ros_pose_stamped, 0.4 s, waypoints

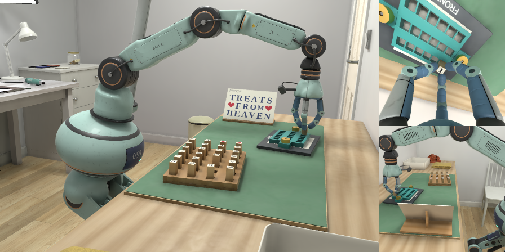R 633 32 67, 0 -1 -100, 10 99 -1, 18, tips 0 -17 146, 15 8 146, -15 8 146. Base. Camera 652 -1195 345, -31 92 -24, 94 33 3
pose: {position: {x: 0.6330, y: 0.0316, z: 0.0670}, orientation: {x: 0.051, y: 0.999, z: -0.007, w: 0.002}}
gripper: {position: 0.0183}
thumb: {thumb_x: 0.0000, thumb_y: -0.0172, thumb_z: 0.1462}
index: {index_x: 0.0148, index_y: 0.0082, index_z: 0.1462}
middle: {middle_x: -0.0152, middle_y: 0.0083, middle_z: 0.1462}
base: {forward: 0.0000, left: 0.0000, turn_left: 0.000}

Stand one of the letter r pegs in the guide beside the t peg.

pose: {position: {x: 0.6330, y: 0.0316, z: 0.0700}, orientation: {x: 0.051, y: 0.999, z: -0.007, w: 0.002}}
gripper: {position: 0.0228}
thumb: {thumb_x: 0.0000, thumb_y: -0.0189, thumb_z: 0.1461}
index: {index_x: 0.0162, index_y: 0.0089, index_z: 0.1460}
middle: {middle_x: -0.0166, middle_y: 0.0090, middle_z: 0.1460}
